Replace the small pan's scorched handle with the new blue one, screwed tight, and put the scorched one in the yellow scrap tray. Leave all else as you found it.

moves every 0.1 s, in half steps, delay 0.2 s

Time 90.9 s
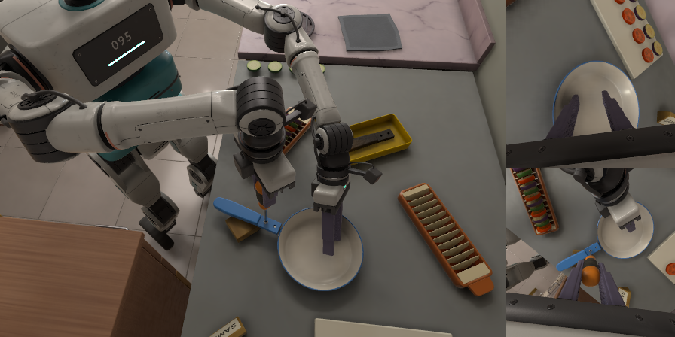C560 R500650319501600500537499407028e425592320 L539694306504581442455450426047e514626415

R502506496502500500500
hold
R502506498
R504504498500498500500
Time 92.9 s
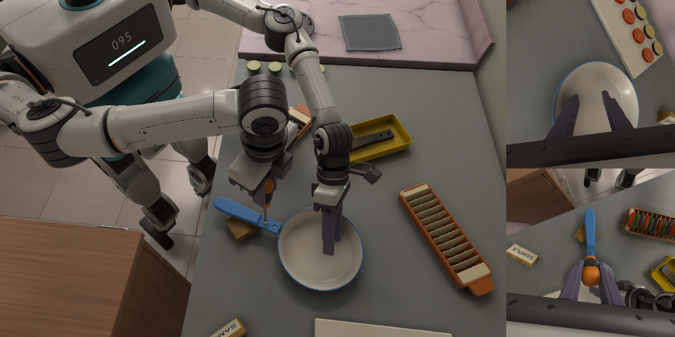C560 R500649319499600500549500587028e427595321 L539694306504581442455450426047e514626415

R502502498502390500500
R502502498500390500500
R502502498500390498500
R502500498502390500500
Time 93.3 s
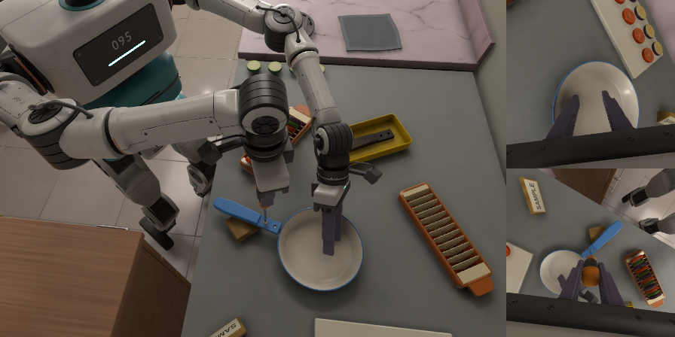C560 R500649319499600500469500595028e427596321 L539694306504581442455450426047e514626415

R502500498500390500500
R502502500500390500500
R502502498500390500500 L498518502
R502504498502396500500
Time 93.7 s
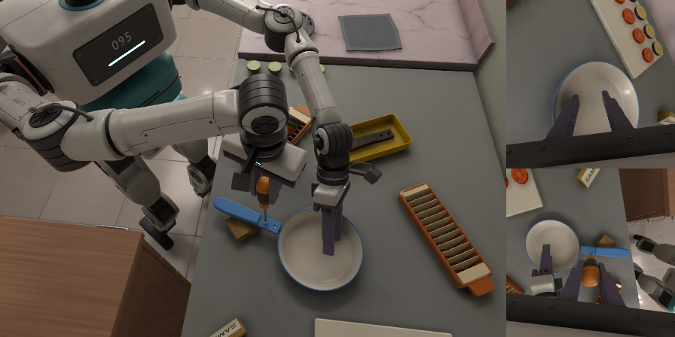C560 R500649319500600499408500540028e427597320 L539694306504581442455450426047e514626415

R502510498500424500500
R500516498500456500500
R502512498500480500500
hold
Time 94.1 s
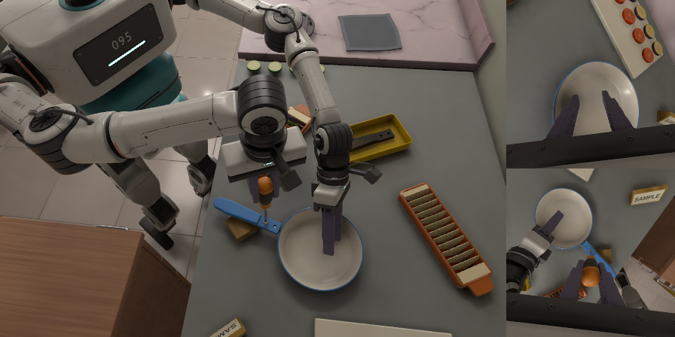C560 R500649319500600499405500469028e427598319 L539694306504581442455450426047e514626415

R502508498
hold
hold
R502508496500546502500
